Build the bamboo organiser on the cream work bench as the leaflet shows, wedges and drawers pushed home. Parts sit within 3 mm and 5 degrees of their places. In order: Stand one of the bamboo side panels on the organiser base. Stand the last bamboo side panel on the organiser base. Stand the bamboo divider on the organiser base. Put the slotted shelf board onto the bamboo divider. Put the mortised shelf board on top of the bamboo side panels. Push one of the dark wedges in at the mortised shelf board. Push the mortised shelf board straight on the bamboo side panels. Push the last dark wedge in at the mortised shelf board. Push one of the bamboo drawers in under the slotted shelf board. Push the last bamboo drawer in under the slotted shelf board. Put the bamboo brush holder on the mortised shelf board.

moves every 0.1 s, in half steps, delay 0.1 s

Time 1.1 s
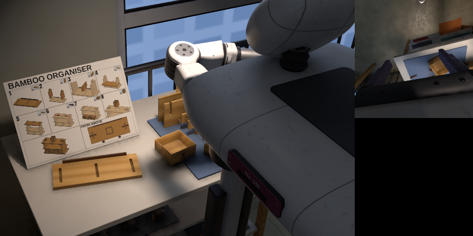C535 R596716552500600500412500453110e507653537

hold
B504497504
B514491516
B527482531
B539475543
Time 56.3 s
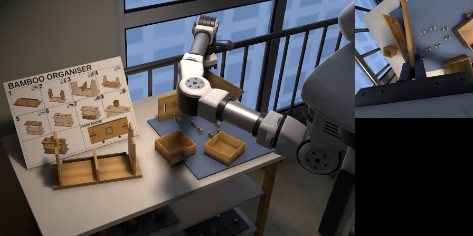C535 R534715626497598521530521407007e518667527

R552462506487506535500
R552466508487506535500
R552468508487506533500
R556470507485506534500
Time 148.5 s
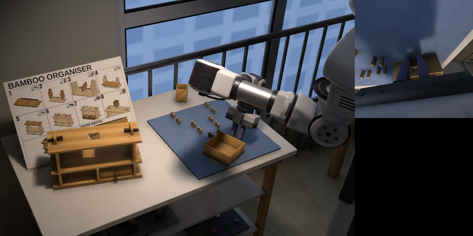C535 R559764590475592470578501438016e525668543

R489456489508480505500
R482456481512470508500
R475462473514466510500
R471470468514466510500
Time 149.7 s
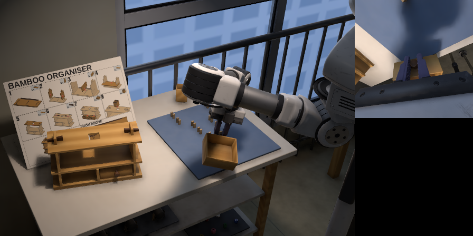C535 R540747570478596483597524509016e520652505

R462492463513466506500
R464492462513466506500
R462492463514464503500e509504428
R462492461514464503500e507530416
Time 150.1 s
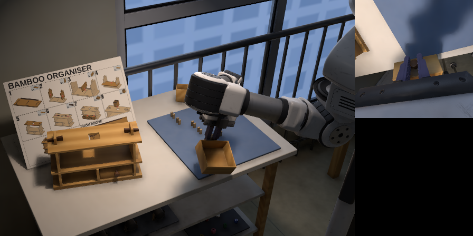C535 R531745561479597488588524540016e521651490

R462494461514466503500e511532421
R462496463514466503500
R462496463513464501500
R462496463513464501500
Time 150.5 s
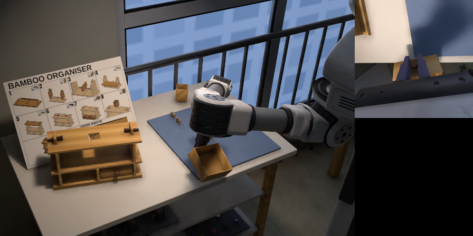C535 R524744554480598493576520562016e524656474

R462496463513466501500
R462496461513466501500
R462498461513464501500
R461498464513464499500
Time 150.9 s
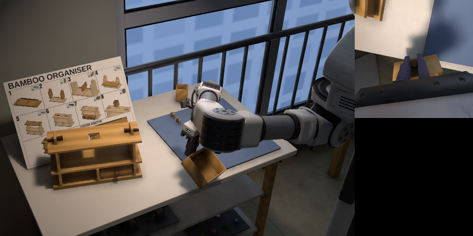C535 R514744545481598498554512583016e530657462

R461498464513464499500
R461498464515464499500
R461498464515466499500
R461498464514466497500
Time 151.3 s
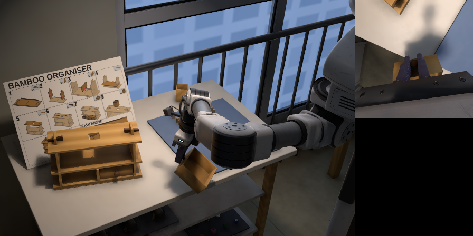C535 R506743539481598503533503594016e536660452

R461500464512464498500
R461502464512464498500
R461502465514464497500
R461500464513464495500
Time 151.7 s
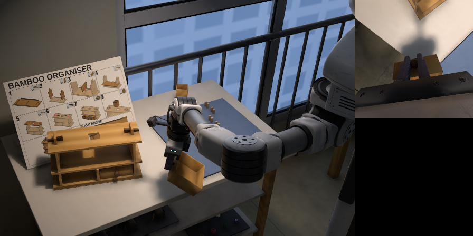C535 R497744530483598509503491600016e541663445

R459502464513466495500
R459502466513466495500
R459502466513464495500
R459502466513464495500
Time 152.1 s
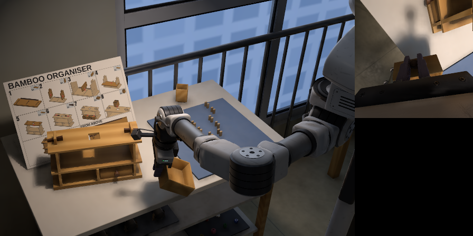C535 R489744524484598513479483596016e544667440

R459504464512466493500
R459504466512466493500
R459504466512464493500
R458504467512464493500
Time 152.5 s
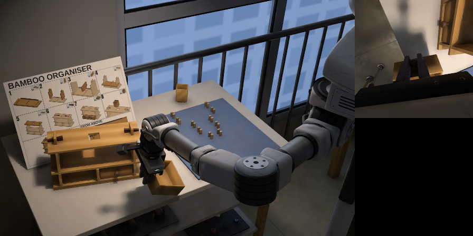C535 R479745516485597518453476585016e546671438

R458506469512466491500
R458506469512466491500
R458506469512464491500
R456508469512464491500
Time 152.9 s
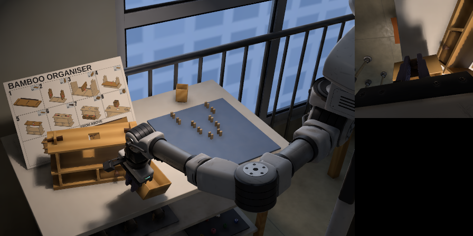C535 R470746510486596523431474567016e546675437

R457508471511466489500
R455510472511466489500
R455510472511466489500
R454512475513466489500
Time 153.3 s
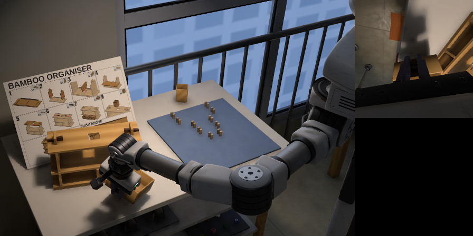C535 R459749503487595528412476542016e544679440

R455512476513466489500
R455516476511466489500
R452516482510466488500
R452520486510466488500
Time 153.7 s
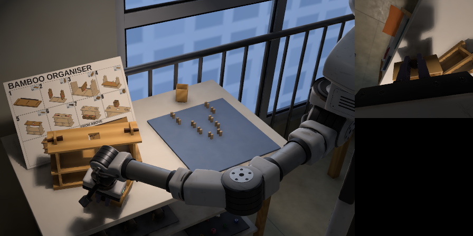C535 R450752499489594533404481519016e539684444

R455524494510466488500
R457526499510466488500
R459530511510466486500
R465530520510468486500
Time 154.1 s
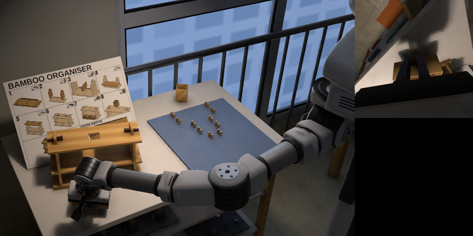C535 R439759500490592538401493490016e532688454

R475528524510472488500
R483522523507476491500
R493512515504486494500
R498504505
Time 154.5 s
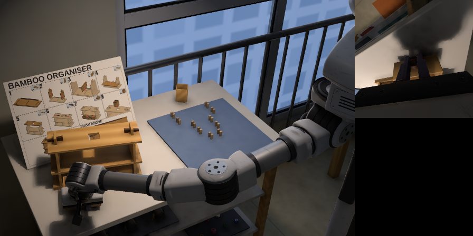C535 R436763504490591540403500476016e529692460

hold
hold
R498500505
R497502510501500502500
R497502514
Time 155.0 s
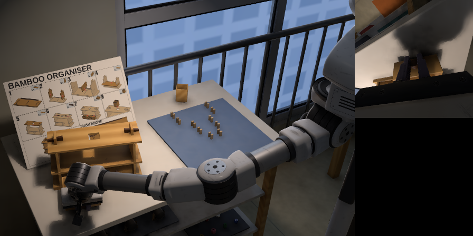C535 R436763505490591540403500476016e528692461

R497500514
R497500514
R496500512
hold
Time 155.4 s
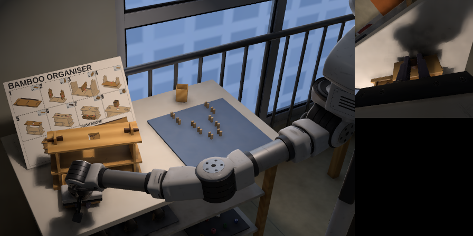C535 R435763507490591541403500476016e528692463

hold
R500498500
hold
R499500503
R497500514
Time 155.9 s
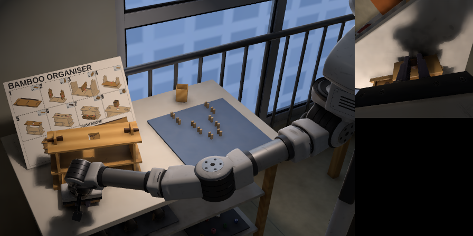C535 R435763508490591541403500476016e527692463

R494500528
R490500540
R487500550
R484500555
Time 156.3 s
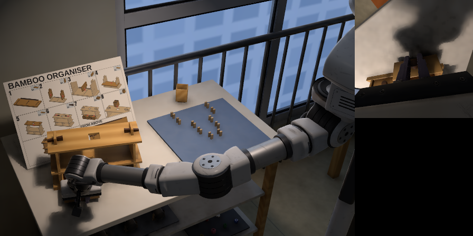C535 R433763517490591541403500476016e525692468

R485500557
R486500554
R487500550
R491500538
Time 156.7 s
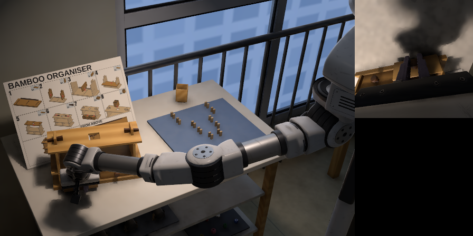C535 R430763527490591540403500476016e521693478

R493500526
R493498515
R497498514
R498500507
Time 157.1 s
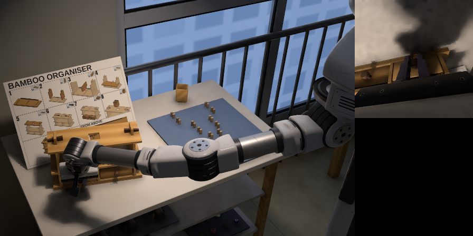C535 R429763532490591541403500476016e520693482

R499500503
hold
hold
R500500500500500500516
hold
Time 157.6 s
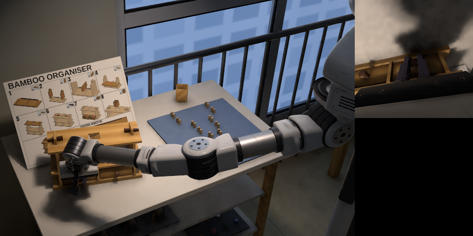C535 R429763533490591540403500476016e520693483

hold
hold
hold
hold
R501494497
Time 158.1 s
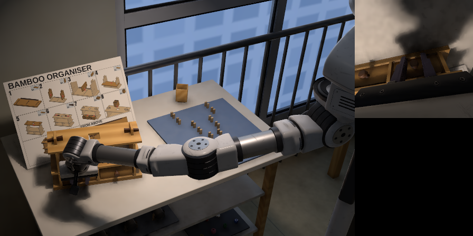C535 R429763533490591541403500476032e520693483

R503484492
R503470486
R504456481
R506456483
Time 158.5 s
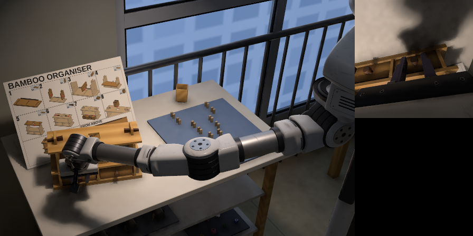C535 R430756530489591540403500475032e521689478

R504464483
R503476490
hold
hold
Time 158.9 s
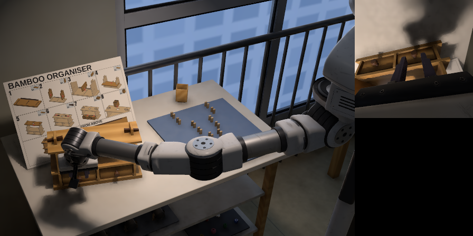C535 R430752528490591540403500475032e521687475

hold
R502484495500500500540
R507464489
R513438482499504503500
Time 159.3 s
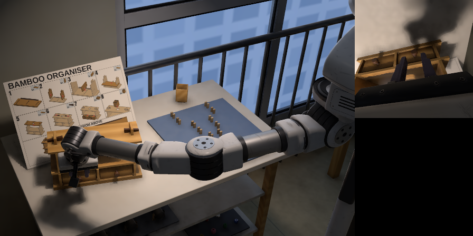C535 R431747527489591540403499476032e522684473

R519422482498508505500
R529410491495516510500
R540408509493522515500
R548416531489526517500e523450464
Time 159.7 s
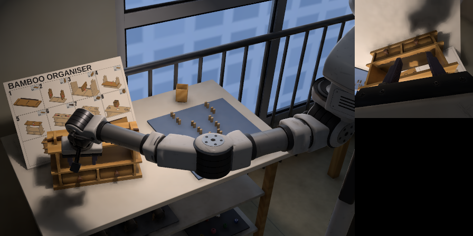C535 R437730525486591539401491486071e526673463

R553430550489528517500
R555446567489530517500
R556460575487528518500
R557472583487528518500
